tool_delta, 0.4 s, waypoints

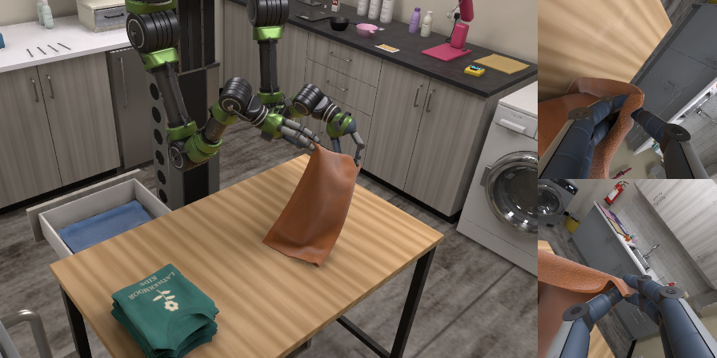R 146 650 1143, 88 19 -44, -13 -80 -59, 0, tips 0 -6 143, 12 3 146, -12 2 145. L 291 788 1285, 36 79 -50, 84 -51 -20, 0, tips 0 8 146, 12 -7 148, -12 -7 147. Base. Camera 1851, 3 56 83, 100 -5 0

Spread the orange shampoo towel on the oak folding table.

R510533541498501476500t500527483i500478487m500480488 L482572494499503515500t500475486i500519491m500518491 B500500500
